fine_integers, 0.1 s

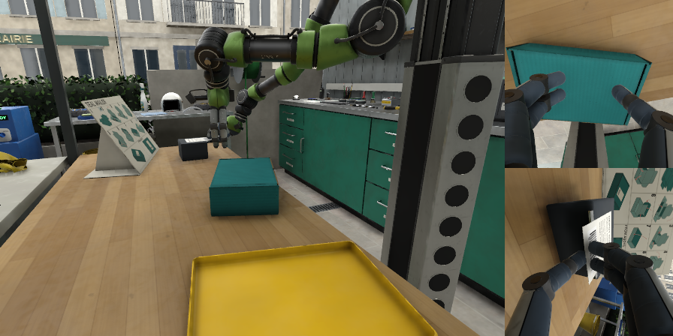R 604 -424 79, 85 31 -42, 39 15 91, 0, tips 0 -10 146, 12 8 148, -12 8 148. L 513 49 164, 0 0 -100, 2 -100 0, 55, tips 0 37 146, 12 -35 146, -12 -36 147. Base. Camera 431 825 316, 0 -96 -29, -100 1 -2
60441,-42402,7913,12756,18256,11615,33,0,-963,14635,1152,790,14762,-1152,771,14761,51269,4855,16361,-31393,-302,76,5493,0,3659,14554,1151,-3537,14618,-1151,-3551,14686,0,0,0

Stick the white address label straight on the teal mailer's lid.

60530,-42381,7877,12759,18262,11607,55,0,-63,14135,1151,-410,14262,-1151,-329,14261,51311,4863,16345,-31394,-303,93,5493,0,3686,14557,1151,-3572,14622,-1151,-3500,14699,15,-2,0
